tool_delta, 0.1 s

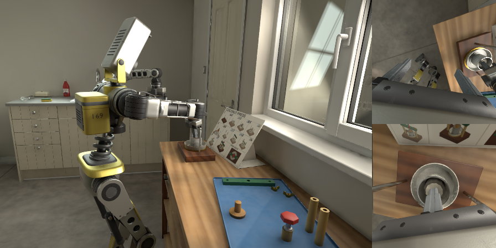R 71 436 1417, 16 98 13, 59 1 -81, 0. L -182 266 1512, 0 100 0, 94 0 -33, 110. Base. Camera 546, 1 24 97, 100 -3 0

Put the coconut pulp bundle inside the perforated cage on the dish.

R502499503500500500500 L500500500 B500500500
